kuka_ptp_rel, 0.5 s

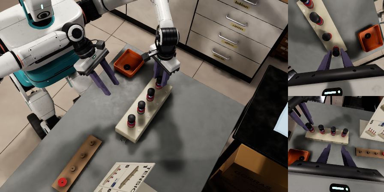R joints 131 11 -91 102 -83 78 76, 439 66 157, 54 18 -82, 32 -95 0, 46. L joints 134 37 -122 79 -57 94 121, 504 267 106, 1 0 -100, -100 4 -1, 39. Torso joints 199. Base. Camera 957 -275 1135, -36 36 -86, 63 77 6

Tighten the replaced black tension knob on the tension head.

L: PTP_REL {A1 -1.80, A2 0.82, A3 3.09, A4 -0.12, A5 -1.78, A6 1.47, A7 -16.36}
L: GRIP(19.1)
